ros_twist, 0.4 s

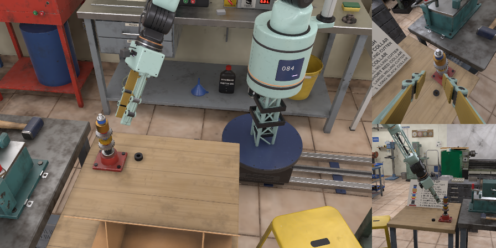R 507 -777 211, 36 -43 -83, -93 -28 -26, 52. Base. Camera 1429 -724 994, -73 13 -68, 17 99 0

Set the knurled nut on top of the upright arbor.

twist: {linear: {x: 0.008, y: 0.017, z: -0.069}, angular: {x: 0.28, y: 0.14, z: -0.67}}
gripper: {position: 0.052}
cmd_vel: {linear: {x: 0.000, y: 0.000}, angular: {z: 0.000}}
